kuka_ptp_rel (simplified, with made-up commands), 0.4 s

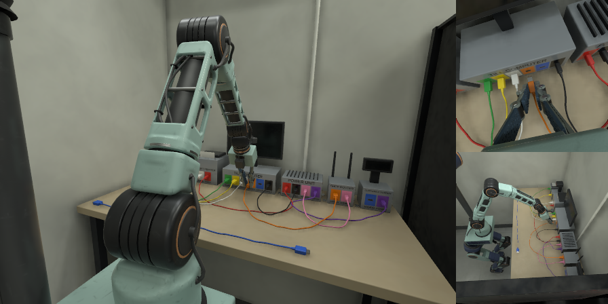R joints -6 27 0 103 -9 21 13, 652 46 59, 50 -1 -87, -1 -100 0, 15. Torso joints 264. Base. Camera -218 -215 363, 91 37 -19, 38 -92 2

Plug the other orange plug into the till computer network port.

PTP_REL {A1 0.13, A2 0.73, A3 0.12, A4 -1.28, A5 0.12, A6 0.57, A7 -0.19}
GRIP(0.0)
